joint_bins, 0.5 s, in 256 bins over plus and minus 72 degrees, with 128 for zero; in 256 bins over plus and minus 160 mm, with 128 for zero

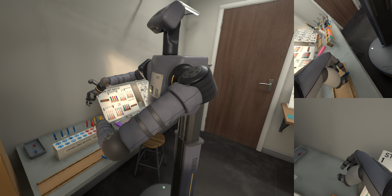R joints -36 73 25 121 33 -63 102, 459 -482 223, 37 21 -90, 50 -87 0, 5, tips 15 32 125, 15 61 125, 7 43 74, -10 40 66, -21 39 59. L joints 56 -1 -100 79 94 -56 -82, 292 -164 35, 8 -15 -99, 87 49 0, 6, tips 15 -32 125, 16 -62 126, 6 -44 74, -10 -40 66, -21 -39 60. Torso joints 802. Base. Camera 383 577 603, -34 -88 -32, -94 35 1

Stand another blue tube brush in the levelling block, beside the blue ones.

128 128 128 128 128 128 128 15 128 128 128 128 128 128 128 128 128 128 128 128 128 128 128 126 127 128 125 128 129 125 13 128 126 128 128 130 128 128 128 128 128 128 128 128 128 128 128 128 128 128
